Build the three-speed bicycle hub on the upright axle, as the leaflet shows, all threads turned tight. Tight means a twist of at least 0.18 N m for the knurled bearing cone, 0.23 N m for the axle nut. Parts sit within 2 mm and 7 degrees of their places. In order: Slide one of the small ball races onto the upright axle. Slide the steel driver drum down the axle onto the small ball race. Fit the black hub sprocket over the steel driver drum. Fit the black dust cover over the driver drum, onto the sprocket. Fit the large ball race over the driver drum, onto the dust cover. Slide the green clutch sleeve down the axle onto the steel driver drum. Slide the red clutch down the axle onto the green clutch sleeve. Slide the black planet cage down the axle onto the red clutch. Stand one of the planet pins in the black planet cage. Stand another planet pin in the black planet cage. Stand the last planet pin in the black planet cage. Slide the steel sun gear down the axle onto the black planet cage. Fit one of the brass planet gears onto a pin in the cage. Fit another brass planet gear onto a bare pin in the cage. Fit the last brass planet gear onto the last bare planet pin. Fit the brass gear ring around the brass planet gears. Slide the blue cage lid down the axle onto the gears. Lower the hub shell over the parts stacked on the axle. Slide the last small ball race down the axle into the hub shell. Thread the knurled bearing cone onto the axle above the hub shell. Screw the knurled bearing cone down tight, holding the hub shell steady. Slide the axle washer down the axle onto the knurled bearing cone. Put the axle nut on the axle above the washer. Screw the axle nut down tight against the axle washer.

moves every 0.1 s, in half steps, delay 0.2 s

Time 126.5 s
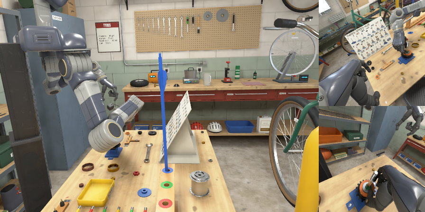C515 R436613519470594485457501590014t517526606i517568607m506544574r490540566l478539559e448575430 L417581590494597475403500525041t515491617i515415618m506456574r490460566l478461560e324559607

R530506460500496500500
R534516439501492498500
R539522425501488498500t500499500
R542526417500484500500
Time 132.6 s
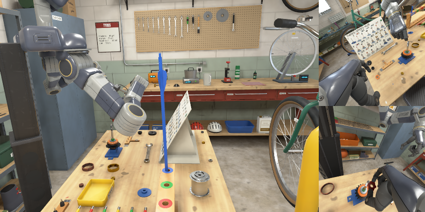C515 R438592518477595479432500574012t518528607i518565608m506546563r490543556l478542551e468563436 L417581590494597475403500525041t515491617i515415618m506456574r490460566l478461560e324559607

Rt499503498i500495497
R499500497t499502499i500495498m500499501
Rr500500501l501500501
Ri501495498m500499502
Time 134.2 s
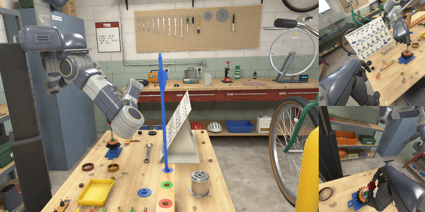C515 R433597518477595478435502576012t517528607i518565608m506544565r490542557l479542552e466566437 L417581590494597475403500525041t515491617i515415618m506456574r490460566l478461560e324559607

hold
R498508499
R498518499
R498532499
R498546499
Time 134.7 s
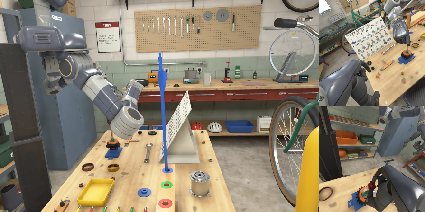C515 R433598518477595478435502576012t517528607i518565608m506544565r490542557l479542552e466566437 L417581590494597475403500525041t515491617i515415618m506456574r490460566l478461560e324559607

R498552499
R501554498
R500544500l500499501
R498532499
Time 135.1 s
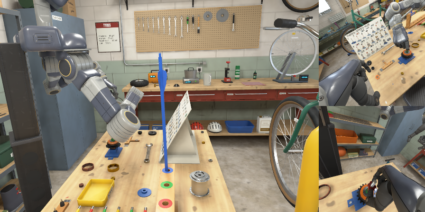C515 R433607518477595478435502576012t517528607i518565608m506544565r490542557l479542552e462569436 L417581590494597475403500525041t515491617i515415618m506456574r490460566l478461560e324559607

R498520499t500503498l500500499
R499512497i501496498l500500499
Rt500501500i500499500
Rt500499500i500501500l500500501
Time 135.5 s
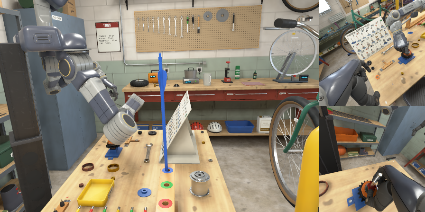C515 R433616518477595478435502576012t517528607i518565608m506544565r490542557l478541552e460571435 L417581590494597475403500525041t515491617i515415618m506456574r490460566l478461560e324559607

Rt500497500i500502500
Rt499496500i499503500
Rt499495500i499504500
Ri499505500m500499504r500499504l500500502
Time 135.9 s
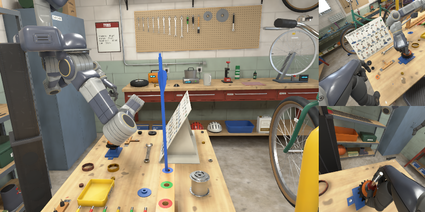C515 R433616518477595478435502576014t517526607i518567608m506544565r490542557l478541552e460571435 L417581590494597475403500525041t515491617i515415618m506456574r490460566l478461560e324559607

Rm500500506l501498503
Rm500499507l501498504
Rm500500505r500500502l500499502
Rm500500504r500500502l500500502
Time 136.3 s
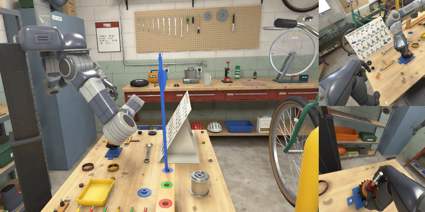C515 R433616518477595478435502576021t517522607i517572608m506544569r490541561l478540555e460571435 L417581590494597475403500525041t515491617i515415618m506456574r490460566l478461560e324559607

Rr500500502
Rr500500502l501499502
Rr500500502l501500502
Rr500500502
R500498500l500500501 L501500498t500498497i500502497
R503488502r500499501 L508506498t500497500i501504500
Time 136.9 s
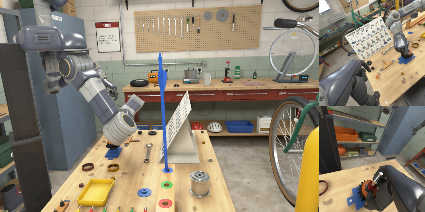C515 R433616518477595478435502576021t517522607i517572608m506544574r490541565l479539559e460571435 L417581590494597475403500525041t515491617i515415618m506456574r490460566l478461560e324559607

R507478504 L518514498499502502500t500499498i500502498
R519468515e527488518 L534528496i500500499
R533458522500504500500 L548540496498504499500
R544448517501514498500 L563550497498504499500t500500499
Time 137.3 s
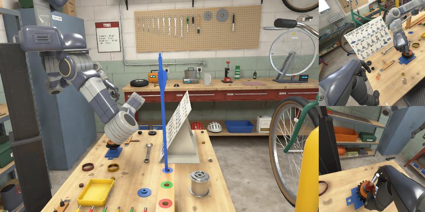C515 R435612519477595478435502576021t517522607i517572608m506544574r490540566l479539559e461571436 L420583590493596475403500526037t515489616i515418616m506456574r490460566l478461560e326559608

R550442505504524498500 L573556496497504501500e565512518
R558442489504530498500 L577558494e572510515
R567442475503532499500 L578558492500502500500e571510509
R571444466503534499500 L578558492
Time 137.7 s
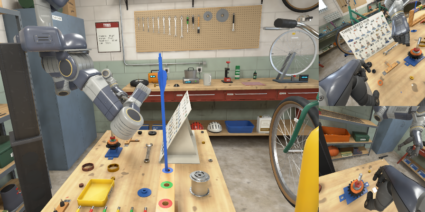C515 R445601523476595482446502584021t517522607i517572608m506544574r490540566l479539559e465567437 L435595589491596473404500529038t515489614i515417615m506456574r490460566l478461560e338562611

R573450460502534497500 L579558493501502498500
R575454454502534497500 L580556492499502497500
R576454452501534498500e485476458 L583554488498502499500
R575456449501532498500e489474463 L581552487
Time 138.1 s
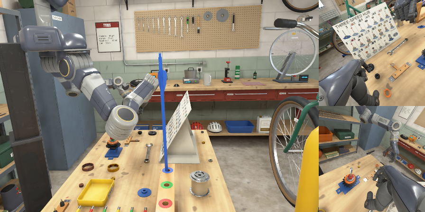C515 R462589515474596491469501595021t517522607i517572608m506544574r490540566l479539559e462563428 L453608588490596472405499531038t515489614i515417615m506456574r490460566l478461560e354564612

R572460447501530498500e488476468 L579550486
R561466452501526498500 L572544486499500497500
R551472460498522499500 L559534487498502499500
R536480471498516499500 L542524492
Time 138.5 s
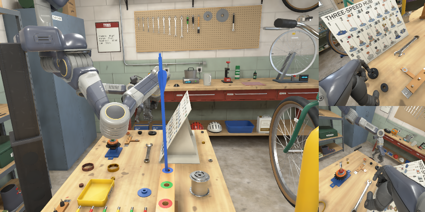C515 R478580504474596499493499600021t517522607i517572608m506544574r490540566l479539559e458558419 L471620585489595471405499532038t515489614i515417615m506456574r490460566l478461560e373565609

R521488483501510498500 L525514495
R507494493 L510504500
hold
R497498501498500499500 L497498501
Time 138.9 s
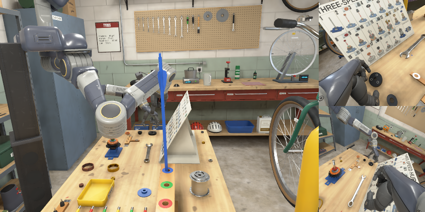C515 R486576499474597502504499600021t517522607i517572608m506544574r490540566l479539559e457556416 L479625583489595471406499533038t515489614i515417615m506456574r490460566l478461560e385564605

hold
L498500499
L501504496
L503510492
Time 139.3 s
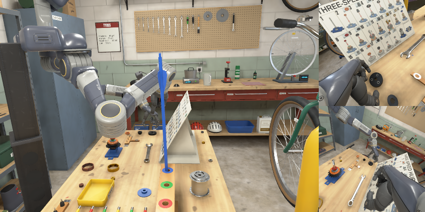C515 R486576499475597501504500600021t517522607i517572608m506544574r490540566l479539559e457556416 L480625583489595471406500533038t515489614i515417615m506456574r490460566l478461560e385564605

L506518487
L508524484
L507528486
L503528492
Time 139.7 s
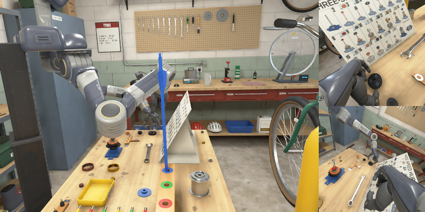C515 R486576499475597501504500600021t517522607i517572608m506544574r490540566l479539559e457556416 L481629581489595471406500533038t515489614i515417615m506456574r490460566l478461560e387565602

L498522499
L497516501t500497496i501504494
L497512501t501496493i501505492e506498499
L496510499t500495494i501505494
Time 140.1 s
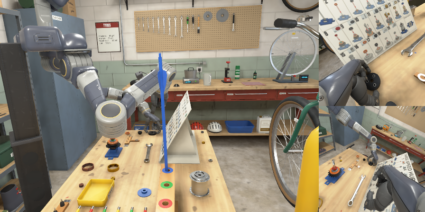C515 R486576499475597501504500600021t517522607i517572608m506544574r490540566l479539559e457556416 L482634580489595471406499533038t515489614i515417615m506456574r490460566l478461560e389566600

L497506501t500496496i499500500
L497504501t499499502i500502500
L497504501t500496502i501507499m500500498r500500498l501500498
Lt500492501i502511497m500500497r500500497
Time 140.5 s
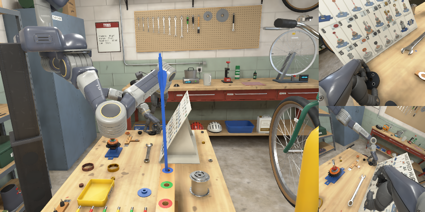C515 R486576499475597501504500600021t517522607i517572608m506544574r490540566l479539559e457556416 L482636580489595471406500533031t516484608i516420609m506456574r490460566l478461560e390566600

Lt500490501i502512497m500500497l501500497
Lt500490499i502511496m500500497r500500497
Lm500500497r500500497l501500497
Li501510496m500500497
Lt499490499m500500497r500500497l500500498
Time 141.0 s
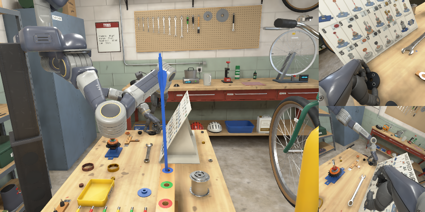C515 R486576499475597501504500600021t517522607i517572608m506544574r490540566l479539559e457556416 L482636580489595471406499533030t517484609i516423608m506456570r490460563l479461557e390566600

L497496498m500500497l500500498
L495484497
L491470492499500497500m500500497r500499498l500499498
L484460484499498497500
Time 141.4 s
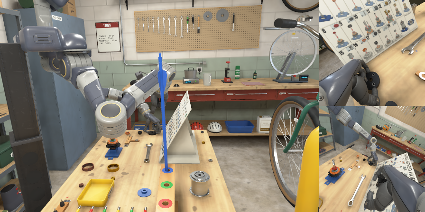C515 R486576499475597501504500600021t517522607i517572608m506544574r490540566l479539559e457556416 L482636580489595471406499533030t516484609i516423607m506456567r490460559l479461554e390566600

L474450468
L464442454500496500500t501489498m500499498r499499499l500499499e460496524
L452440443e455496523
L444442436499498502500e456500519
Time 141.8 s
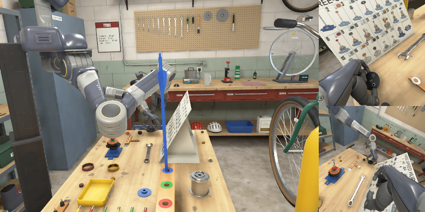C515 R486576499475597501504500600021t517522607i517572608m506544574r490540566l479539559e457556416 L478626574491595471405500532030t515485609i516423607m506456564r491459557l479460552e381566605

L441448431497498501500r500499499l500499499e458504512
L436454430
L433458428
L433458428500500500500
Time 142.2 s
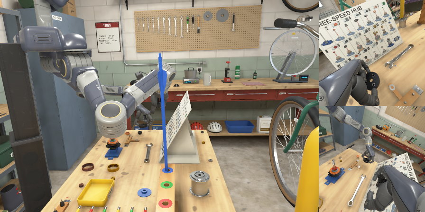C515 R486576499475597501504500600021t517522607i517572608m506544574r490540566l479539559e457556416 L468616562491595471404500529030t515485609i516423607m506455562r490458557l478459551e373567608

L434458429e478506497
L436456430e485504497
L436454430499500502500e490508493
L437452433499498502500e497510491
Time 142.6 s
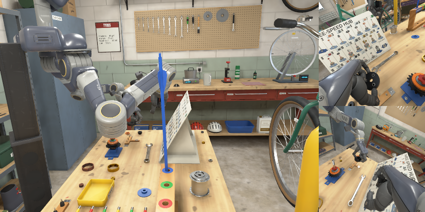C515 R486576499475597501504500600021t517522607i517572608m506544574r490540566l479539559e457556416 L454607546492595471404501529030t515485609i516423607m506455562r490458556l478458551e365569607

L444454440
L452462450
L464472464
L477482477
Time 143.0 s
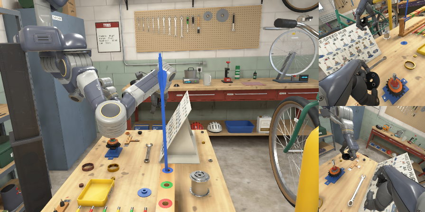C515 R486576499475597501504500600021t517522607i517572608m506544574r490540566l479539559e457556416 L441597532492595470404501528030t515485609i516423607m506455562r490458556l478458551e364572605

L488490489
L495496497500500500500
hold
Lt502489498i501509498r500499500
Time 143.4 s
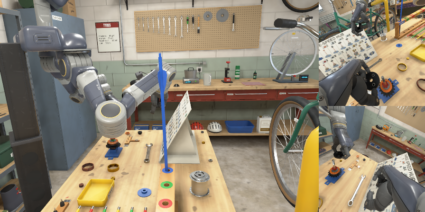C515 R486576499475597501504500600021t517522607i517572608m506544574r490540566l479539559e457556416 L436592526492595470404500528030t515485609i516423607m506455562r490458556l478458551e365573603

hold
L496500492502500501500
L494500484501498503500
L491502474502498504500
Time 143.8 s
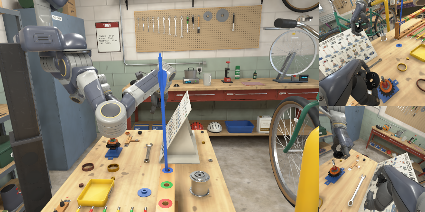C515 R486576499475597501504500600021t517522607i517572608m506544574r490540566l479539559e457556416 L436592526492595470404500528030t516484609i516423608m506455562r490457556l478458551e366573603

L489502466504498505500
L488502468502498504500
L491504477501498503500
L493504488
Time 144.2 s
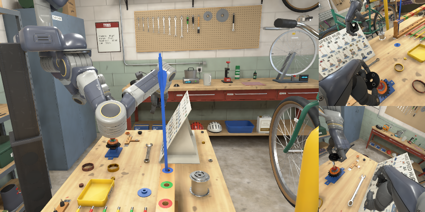C515 R486576499475597501504500600021t517522607i517572608m506544574r490540566l479539559e457556416 L434593519488595472404496526030t516484609i516423608m506455562r490457556l478458551e372575599

L497506498
L497508501
L497508501
L497506501
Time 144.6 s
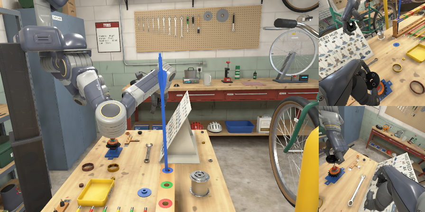C515 R486576499475597501504500600021t517522607i517572608m506544574r490540566l479539559e457556416 L433595517488595472403495526030t516484609i516423608m506455562r490457556l478458551e372576598

L497506501
L497504501
hold
hold
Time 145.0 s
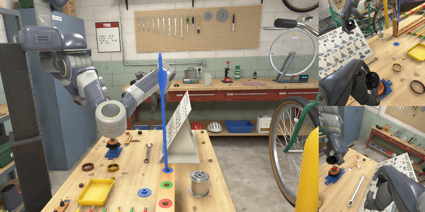C515 R486576499475597501504500600021t517522607i517572608m506544574r490540566l479539559e457556416 L433597517488595472403495526030t516484609i516423608m506455562r490457556l478458551e371576598

L497510501
L497524501
L497542501e482502502
L497556501e479502503
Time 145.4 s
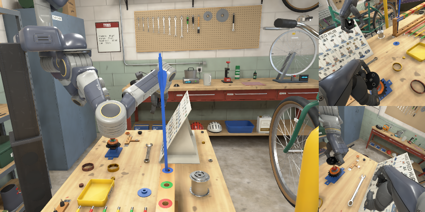C515 R486576499475597501504500600021t517522607i517572608m506544574r490540566l479539559e457556416 L434599517488595472403495526030t516484609i516423608m506455562r490457556l478458551e369577598

L497554501
L497544501
L497530501
L497516501t501492498i501507498
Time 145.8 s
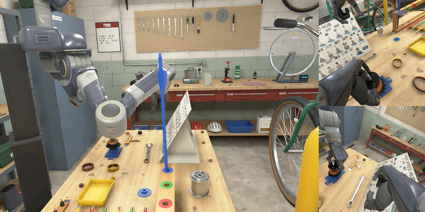C515 R486576499475597501504500600021t517522607i517572608m506544574r490540566l479539559e457556416 L434610517488595472403495526030t516484609i516423608m506455562r490457556l478458551e366577598

Lt500497500i500502500
L497494501t500501501i500499500
L497490501t499502503i499498501
L497490501t499503506i499497504
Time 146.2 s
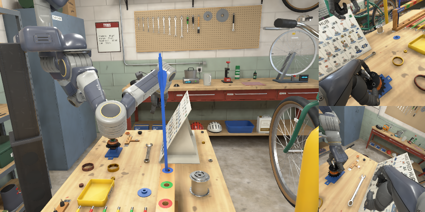C515 R486576499475597501504500600021t517522607i517572608m506544574r490540566l479539559e457556416 L434613517488595472403495526032t516485610i516422608m506455562r490457556l478458551e364578598

Lt499503507i499496506
Lt500503504i499495507m500501505r500502503l500502504
Lt500502501i500497505m500502507r500501503l500501503
Lm500501508r500502507l501502506
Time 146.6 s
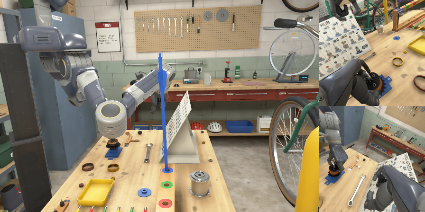C515 R486576499475597501504500600021t517522607i517572608m506544574r490540566l479539559e457556416 L434612517488595472403495526037t515489616i515418613m506455562r490457556l478458551e364578598

L497498501t500501499m500500506r500500504l500500503
L499490504m500500505r500500504l500500503
L499478512r500500502l500500502
L503472528m500500502r500500502
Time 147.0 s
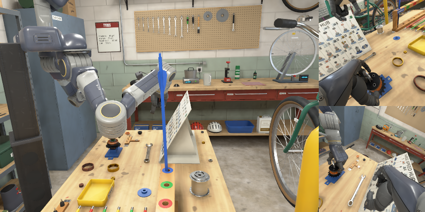C515 R486576499475597501504500600021t517522607i517572608m506544574r490540566l479539559e457556416 L434611518488595472403495526039t515490616i515415617m506456571r490459562l478460556e364578598

L509470544502500501500
L514478555507500497500r500501502l501500501
L515488561512502493500t500497496i500504494l501501501
L516502569521504490500t502488491i502512491
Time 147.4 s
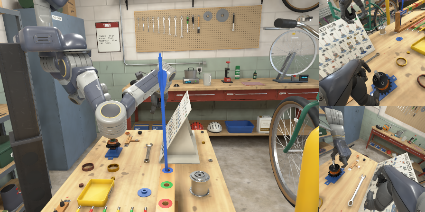C515 R486576499475597501504500600021t517522607i517572608m506544574r490540566l479539559e457556416 L436605527489596474403495525039t515490615i515415617m506457574r490459565l478460558e364573603

R496498499 L518518577526506486500i502511492
L518536580526504486500t501490495i501510496
L517550579528504487500t500493498i501509499
L517554579527504485500t500491500i501510500e473482515
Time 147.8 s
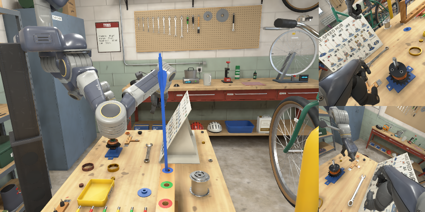C515 R486576499475597501504500600021t517522607i517572608m506544574r490540566l479539559e457556416 L440608542496599489404499528023t517480607i517427608m506457574r490460566l479461559e362569608

L515554578527504485500t501493500i501505500
L513546569525504485500t501494500i501504500
L511534558521504487500t500503499i500502499
L508522542516502491500t500503500i500502500
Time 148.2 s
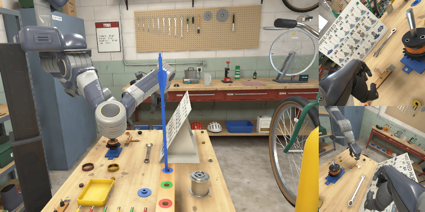C515 R486576499475597501504500600021t517522607i517572608m506544574r490540566l479539559e457556416 L445620560506599510405503531009t517471607i518436608m506457574r490460566l479461559e356565611

L504514527511500495500t500499500
L502506511
Lt500499499i500502499
Lt501496498i501505498m500500499r500500499l500500499
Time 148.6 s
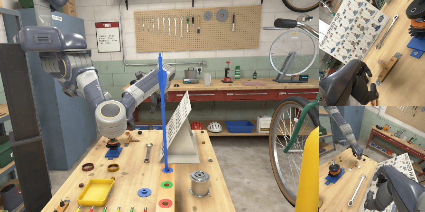C515 R486576499475597501504500600021t517522607i517572608m506544574r490540566l479539559e457556416 L447625568512597520406505533008t517470607i518437608m506457574r490460566l479461559e352565612

Lt500499500i500501500m500500501r499500500l500500501
Li500499501m500500501
L501504496m500500501r500500501l500500501
L504510491
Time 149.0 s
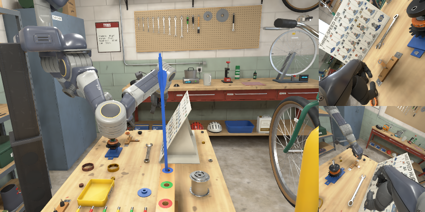C515 R486576499475597501504500600021t517522607i517572608m506544574r490540566l479539559e457556416 L447625568512597520406505533004t518468606i518440607m506457574r490460566l479461559e352565611

L507516486
L508522481
L505526486
L503526492499502497500
